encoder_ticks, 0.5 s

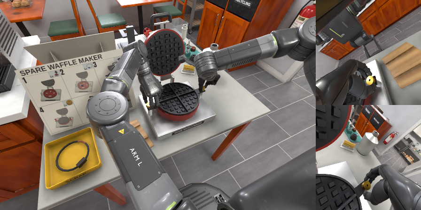R joints 123 20 -116 98 83 -96 134, 530 -142 899, 0 -1 -100, 49 -87 1, 25, tips 10 26 124, 25 66 126, 6 67 126, -10 43 56, -22 42 51. L joints 104 15 -97 49 126 -114 -128, 532 132 900, 0 0 -100, 98 21 0, 25, tips 22 -28 124, 24 -68 125, 5 -67 125, -10 -43 56, -22 -42 51. Torso joints 193. Base. Camera 133 266 1394, 59 -25 -77, -39 -92 0
3445,2278,727,3166,2994,951,3567,25,10,26,124,25,66,126,6,67,126,-10,43,56,-22,42,51,3236,2223,943,2609,3485,746,589,25,22,-28,124,24,-68,125,5,-67,125,-10,-43,56,-22,-42,51,193,0,0,2048

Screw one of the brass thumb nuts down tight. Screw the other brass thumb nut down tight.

3473,2479,714,3341,2809,1284,3049,33,15,23,124,24,71,125,6,71,125,-10,41,64,-22,40,57,3254,2440,943,2873,3557,1133,1151,32,17,-23,124,24,-70,125,6,-71,125,-10,-41,63,-21,-39,57,193,0,0,2048
